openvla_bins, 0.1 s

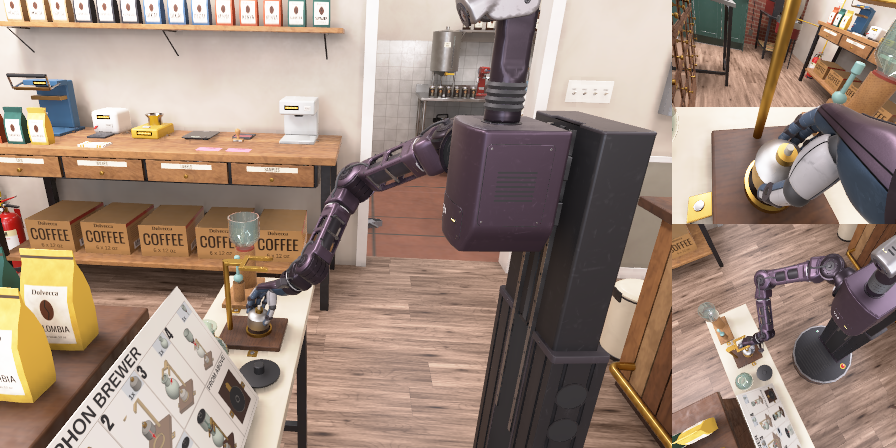R -198 231 1157, -37 92 11, -72 -36 60, 49, tips 12 8 104, 18 69 105, 3 71 105, -11 66 102, -23 66 92. Base. Camera 706, 2 -93 -37

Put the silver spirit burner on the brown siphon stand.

128 131 129 129 128 128 108 128 128 128 128 128 128 128 128 128 128 128 128 128 128 128 128 128 128
